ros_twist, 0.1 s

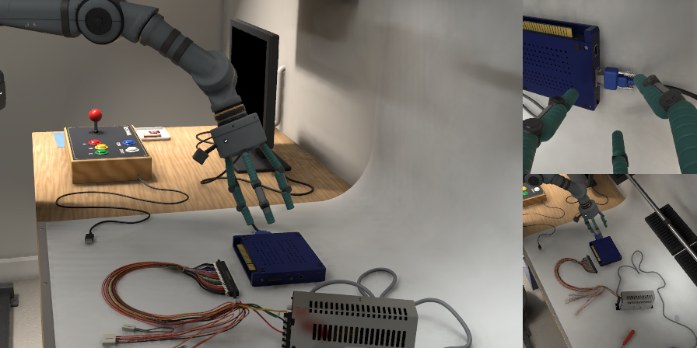R 706 32 52, 40 -21 -89, -79 42 -45, 85. Base. Camera 653 -1263 563, 2 95 -31, 100 -1 4

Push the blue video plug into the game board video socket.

twist: {linear: {x: 0.010, y: 0.012, z: -0.005}, angular: {x: 0.54, y: -0.31, z: 0.01}}
gripper: {position: 0.085}
cmd_vel: {linear: {x: 0.000, y: 0.000}, angular: {z: 0.00}}
